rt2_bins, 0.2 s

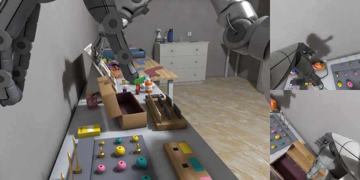R 456 -497 249, 0 0 -100, 100 0 0, 104, tips 9 -10 133, 25 112 135, 7 113 135, -11 113 131. L 674 -30 304, 0 0 -100, -100 0 0, 104, tips 9 10 133, 25 -112 135, 6 -113 135, -11 -113 131. Base. Camera 710 181 354, -43 -85 -31, -89 46 -3

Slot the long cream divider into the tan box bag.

0 129 129 128 128 128 128 0 128 128 128 128 128 128 128 128 128 128 128 128 128 129 128 128 128 128 0 128 128 128 128 128 128 128 128 128 128 128 128 126 123 126
